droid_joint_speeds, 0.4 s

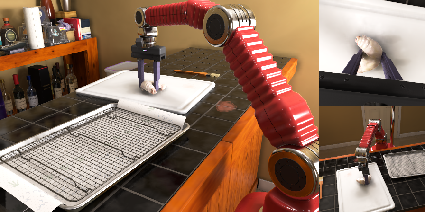R joints 24 37 60 0 83 62, 638 -274 31, 0 0 -100, 100 6 0, 55. Camera 4 679 413, 48 -79 -38, -85 -52 -1

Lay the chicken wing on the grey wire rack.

[0.00, 0.00, -0.01, 0.00, 0.02, 0.00, 0.59]
